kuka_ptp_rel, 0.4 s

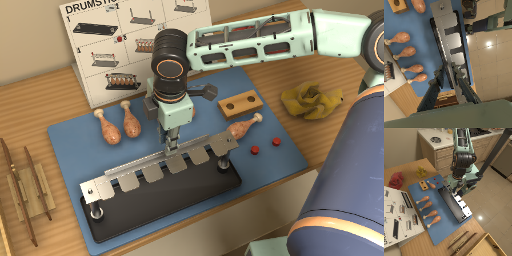R joints 15 33 81 107 -35 71 -28, 328 310 205, 0 1 -100, -97 -25 0, 22. Torso joints 337. Base. Camera -194 403 1037, 55 -15 -82, -18 -98 6

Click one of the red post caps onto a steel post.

PTP_REL {A1 21.52, A2 -0.63, A3 10.39, A4 7.14, A5 0.25, A6 -0.46, A7 -9.01}
